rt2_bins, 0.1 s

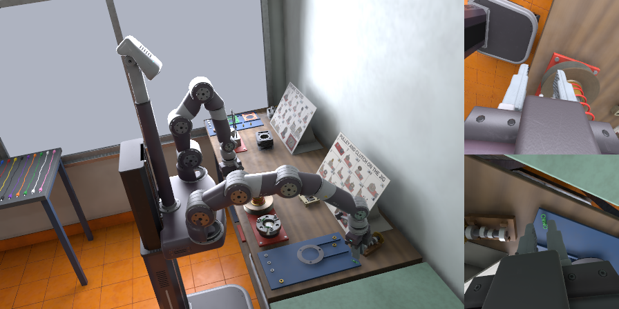R 597 -315 65, 6 0 -100, -84 -53 -5, 19. L 233 189 130, 1 0 -100, 99 17 0, 39. Base. Camera 43 -1240 1188, 12 84 -53, 97 -21 -11

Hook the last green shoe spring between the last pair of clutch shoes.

0 128 129 118 128 128 128 205 128 128 128 128 128 128 148 128 128 128
